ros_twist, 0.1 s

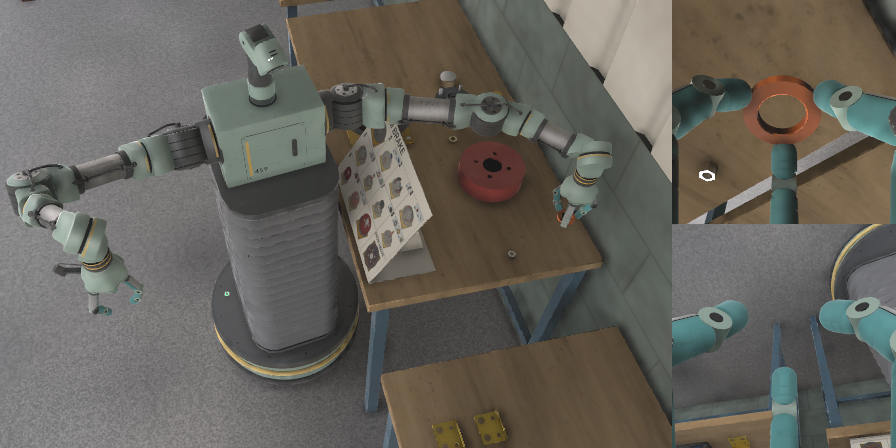R 382 -450 271, 0 0 -100, -64 77 0, 50, tips 0 -33 147, 29 16 147, -29 17 147. L 415 735 91, 0 0 -100, 31 95 0, 44, tips 0 29 146, 27 -15 146, -27 -15 146. Base. Camera 1246 -252 1518, -57 21 -80, 34 94 0

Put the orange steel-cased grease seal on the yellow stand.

right_twist: {linear: {x: -0.003, y: 0.003, z: 0.002}, angular: {x: 0.00, y: 0.00, z: 0.00}}
right_gripper: {position: 0.050}
right_thumb: {thumb_x: 0.000, thumb_y: 0.000, thumb_z: 0.000}
right_index: {index_x: 0.000, index_y: 0.000, index_z: 0.000}
right_middle: {middle_x: 0.000, middle_y: 0.000, middle_z: 0.000}
left_twist: {linear: {x: -0.001, y: 0.005, z: -0.001}, angular: {x: 0.00, y: 0.00, z: 0.00}}
left_gripper: {position: 0.030}
left_thumb: {thumb_x: 0.000, thumb_y: 0.000, thumb_z: 0.000}
left_index: {index_x: 0.000, index_y: 0.000, index_z: 0.000}
left_middle: {middle_x: 0.000, middle_y: 0.000, middle_z: 0.000}
cmd_vel: {linear: {x: -0.114, y: 0.007}, angular: {z: -0.02}}
